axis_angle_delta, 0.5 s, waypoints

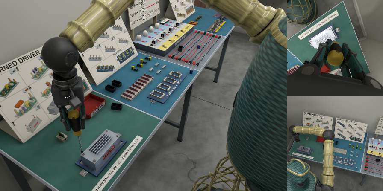R 617 312 221, 0 1 -100, 74 67 1, 31. Base. Camera 197 647 726, 37 -69 -62, -87 -49 3

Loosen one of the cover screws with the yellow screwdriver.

position: -0.1 -0.2 -0.6; rotation: 0.03 0.28 0.96 0.2; gripper: 2.5
base: 0.0 0.0 0.0
